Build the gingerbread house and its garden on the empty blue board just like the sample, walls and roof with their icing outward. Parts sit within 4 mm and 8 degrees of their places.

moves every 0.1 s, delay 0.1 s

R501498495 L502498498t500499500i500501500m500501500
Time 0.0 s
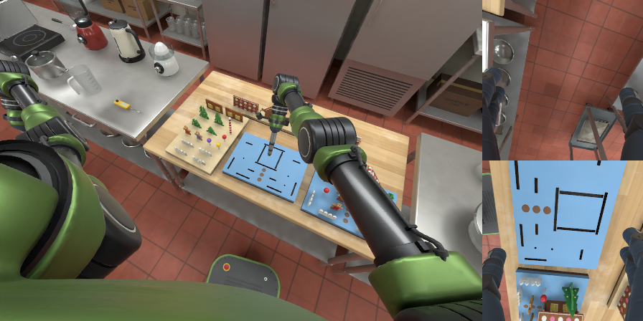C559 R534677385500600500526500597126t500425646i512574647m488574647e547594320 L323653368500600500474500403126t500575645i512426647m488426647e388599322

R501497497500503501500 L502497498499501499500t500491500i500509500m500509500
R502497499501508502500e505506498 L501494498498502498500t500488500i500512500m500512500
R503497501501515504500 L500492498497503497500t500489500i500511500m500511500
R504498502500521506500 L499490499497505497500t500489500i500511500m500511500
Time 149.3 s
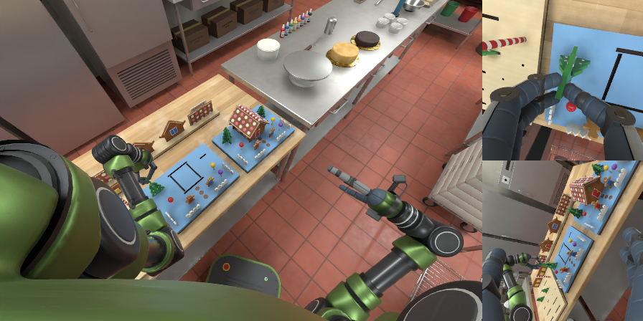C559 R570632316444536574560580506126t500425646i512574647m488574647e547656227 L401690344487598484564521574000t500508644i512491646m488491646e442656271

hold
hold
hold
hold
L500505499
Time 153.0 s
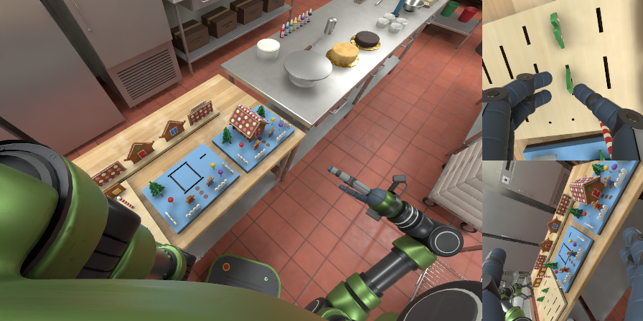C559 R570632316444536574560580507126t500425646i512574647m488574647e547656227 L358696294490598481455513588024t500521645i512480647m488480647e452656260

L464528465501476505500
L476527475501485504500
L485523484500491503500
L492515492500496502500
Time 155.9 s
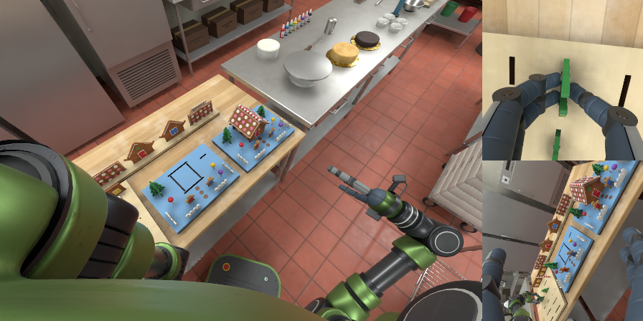C559 R570632316444536574560580507126t500425646i512574647m488574647e547656227 L346720282490597480431508572003t500512646i512491647m488492647e448656262

L500499500t500485493i500512495
L500494500
L500488499
L500483499
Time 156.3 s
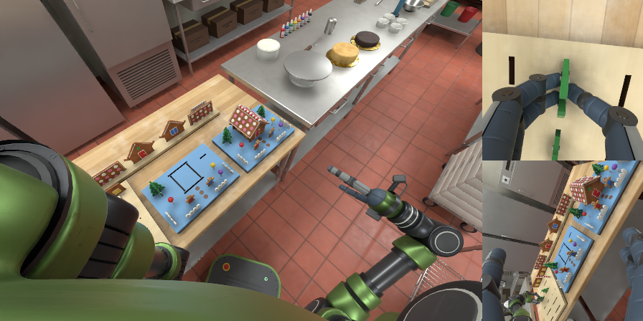C559 R570632316444536574560580507126t500425646i512574647m488574647e548656227 L346720282490597480431508572001t500510645i512492646m488492647e448656262

L500481499
L500485500
hold
hold
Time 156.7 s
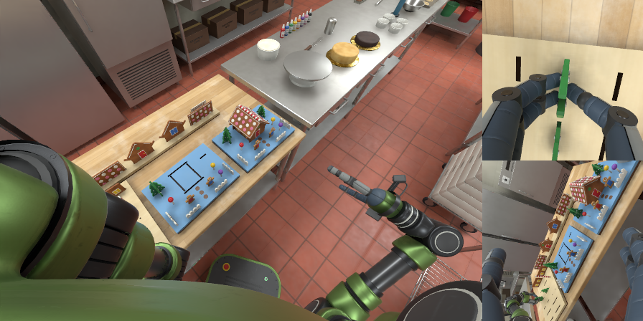C559 R570632316444536574560580507126t500425646i512574647m488574647e547656227 L346714282490597480431508572001t500510645i512492646m488492646e448656262

hold
hold
L504489502500503500500
L510479505500507500500
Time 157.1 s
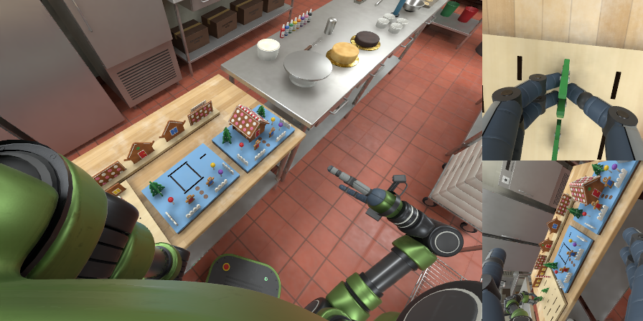C559 R570632316444536574560580507126t500425646i512574647m488574647e548656227 L346714282490597480432508572001t500510645i512492646m488492646e448656262

L520470513500515500500
L529466521500522499500
L539466528500529499500
L545468533499534499500
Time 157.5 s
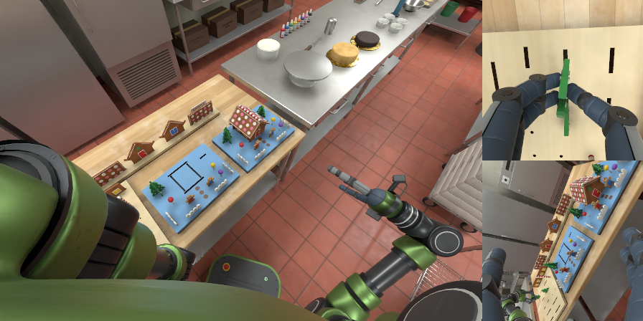C559 R570632316444536574560580506126t500425646i512574647m488574647e548656227 L353704287487597482445508583001t500510645i512492646m488492646e452656261

L549473537500537499500
L550476540500539500500
L551480542501540499500
L552482543501540499500
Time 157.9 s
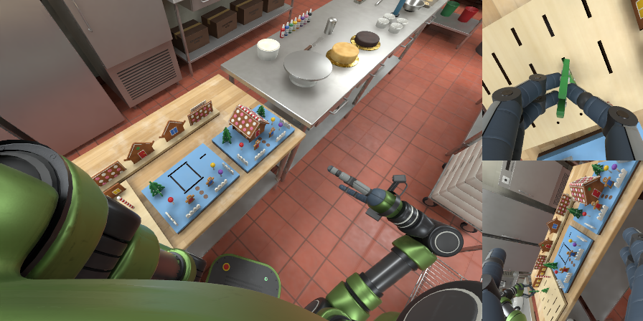C559 R570632316444536574560580506126t500425646i512574647m488574647e547656227 L368695299480597488484509598001t500510645i512492646m488492646e459656258

L553484544501541499500
L553485544501541500500
L552486545501541500500
L551488545501540499500
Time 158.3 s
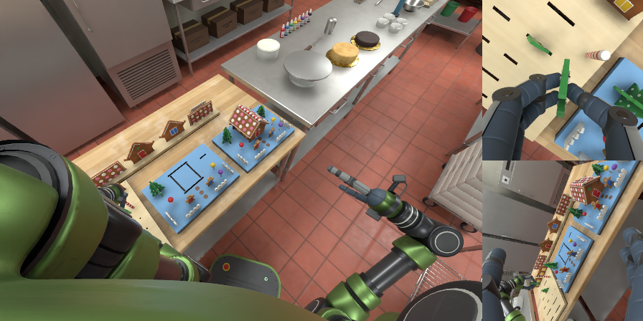C559 R570632316444536574560580506126t500425646i512574647m488574647e547656227 L385690314477597498529509595001t500510645i512492646m488492646e462655253

L551490546501540499500
L550493547501540499500
L547496548501540499500
L544501549500539499500
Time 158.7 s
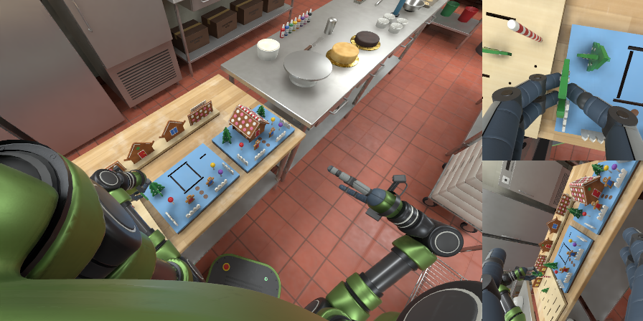C559 R570632316444536574560580506126t500425646i512574647m488574647e547656227 L402687330478597509568508573001t500510645i512492646m488492646e459655251

L543506551500539499500
L542511554500540499500
L542515557500540499500
L541517558500541499500
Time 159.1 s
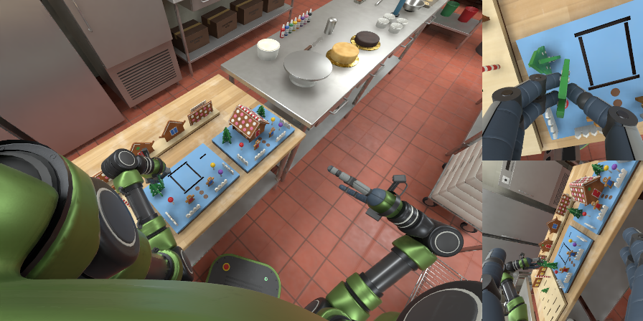C559 R570632316444536574560580506126t500425646i512574647m488574647e547656227 L416689347484597517593509536001t500510645i512492646m488492646e451656258

L541519559500541499500
L540520559500541499500
L540521559499540499500
L540522559500540499500
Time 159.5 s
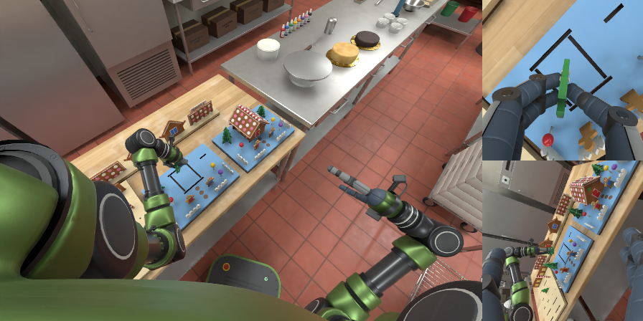C559 R570632316444536574560580506126t500425646i512574647m488574647e547656227 L429696367494598521599508490001t500510645i512492646m488492646e444656274

L539524557500539499500t500487494i500512494m500513494
L537526554500538499500
L532528546500532499500
L526529536500526499500
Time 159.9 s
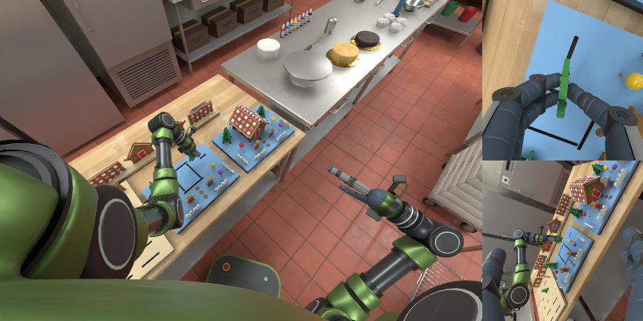C559 R570632316444536574560580506126t500425646i512574647m488574647e547656227 L442704386504598521585507449001t500511645i512492646m488492646e441650295

L518527523501518500500
L510523512
L505514504501505500500
L501507500
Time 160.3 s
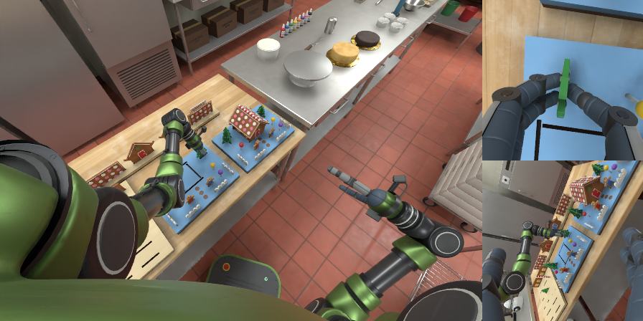C559 R570632316444536574560580506126t500425646i512574647m488574647e547656226 L448713393508598520574507433001t500511645i512492646m488492646e442643309

hold
L500500499
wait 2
L500499499499499500500
L500500499
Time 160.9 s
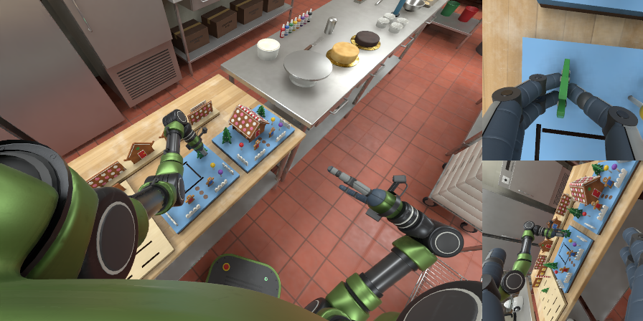C559 R570632316444536574560580506126t500425646i512574647m488574647e547656227 L448714394509598520573507432001t500511645i512492646m488492646e442642310

L500502499499499500500
L500504499
L500505499
L500504499
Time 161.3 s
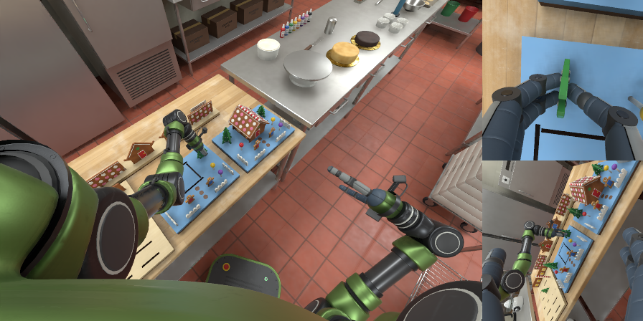C559 R570632316444536574560580506126t500425646i512574647m488574647e547656227 L448715394508598519574507433001t500511645i512492646m488492646e441642311

hold
L500501499
hold
hold
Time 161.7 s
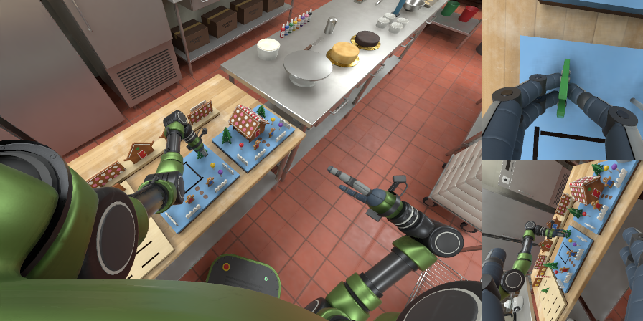C559 R570632316444536574560580506126t500425646i512574647m488574647e547656227 L448716394508598519574507433001t500511645i512492646m488492646e441642311

hold
L500504499
L500508499t500490496i500509496m500511495
L500508499t500497499i500503499m500504499
Lt500501500i500499500m500499500
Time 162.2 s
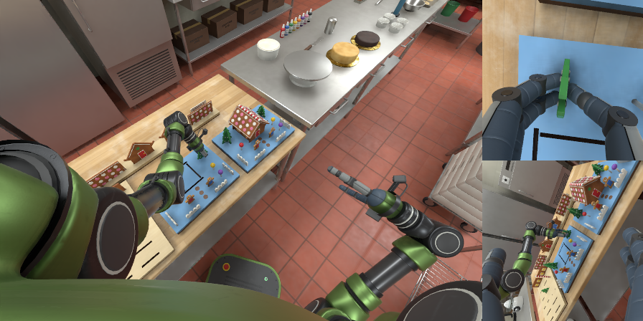C559 R570632316444536574560580506126t500425646i512574647m488574647e547656227 L448718394508598519574507433001t500511645i512492646m488492646e441641312

Lt500502500i500498500m500498500
Lt500503500i500497500m500497500
Lt500504500i500496500m500496500
Lt500509500i500491500m500490500
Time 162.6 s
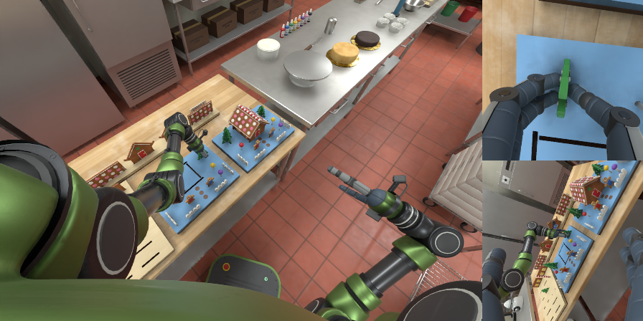C559 R570632316444536574560580506126t500425646i512574647m488574647e547656227 L448719394508598519574507433006t500513645i512490646m488490647e441641312

Lt500506500i500491500
hold
hold
L500497498
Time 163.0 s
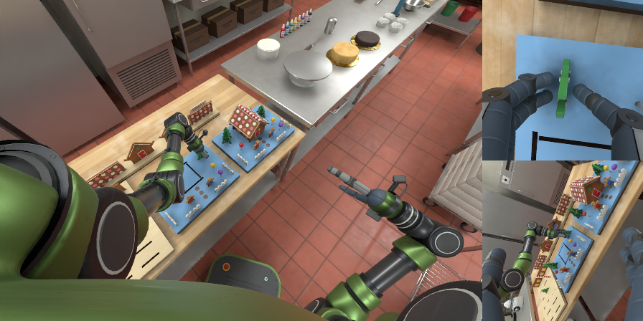C559 R570632316444536574560580506126t500425646i512574647m488574647e547656227 L448719394508598519574507433022t500520645i512481646m488481647e441641312

L500488498
L499477498500499500500
L496468494500496500500
L491464487499492500500
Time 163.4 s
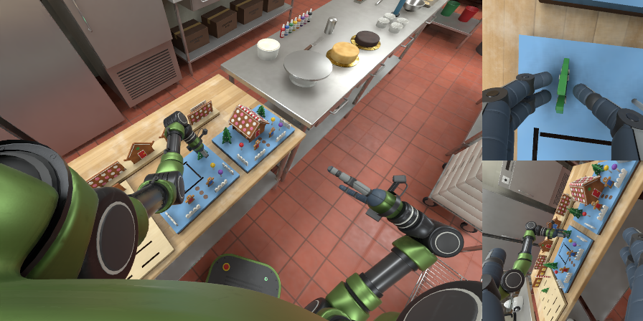C559 R570632316444536574560580506126t500425646i512574647m488574647e547656227 L448716394508598519574507433023t500521645i512480646m488480647e441642311

L485464477499485499500
L479466468499477499500
L474470460499470498500
L470475455498465498500
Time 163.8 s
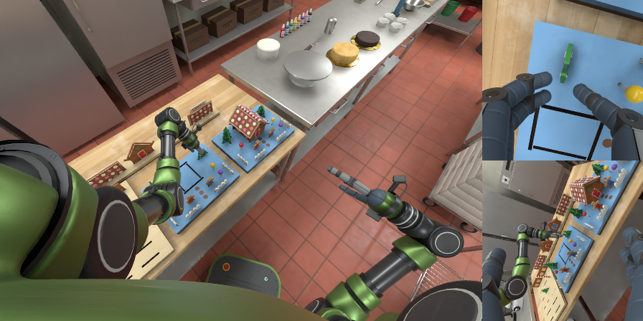C559 R570632316443536574560580507126t500425646i512574647m488574647e547656227 L444705388506598519583506444024t500521645i512480646m488480647e441647302

L469481451497462497500
L468486450497460497500
L468489451497460497500
L468491451497460498500
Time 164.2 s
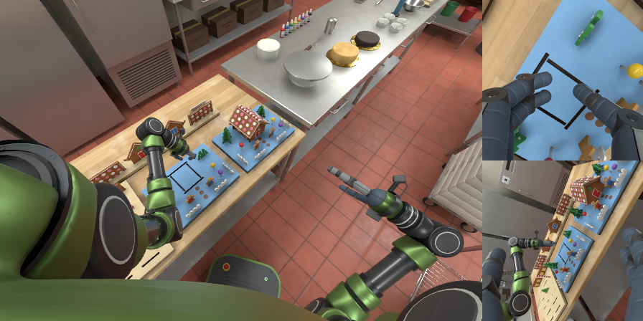C559 R570632316443536574560580507126t500425646i512574647m488574647e547656227 L433698373501598518598502482024t500521645i512480646m488480647e441653285

L468492451496460498500
L468493451496461498500
L468493452496461498500
L467494452497461498500
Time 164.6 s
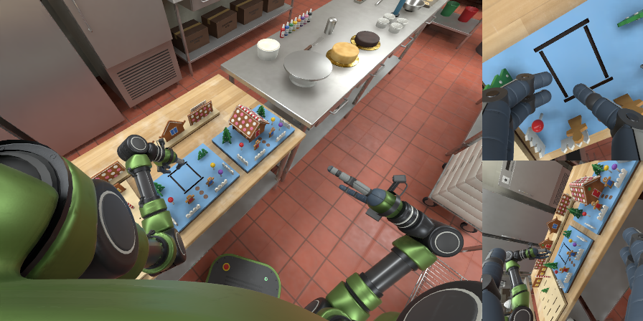C559 R570632316444536574560580507126t500425646i512574647m488574647e547656227 L422695358496599513596500528024t500521645i512480646m488480647e445656269

L467495454497461498500
L467496455497462498500
L466496456496462498500
L464497456496462498500
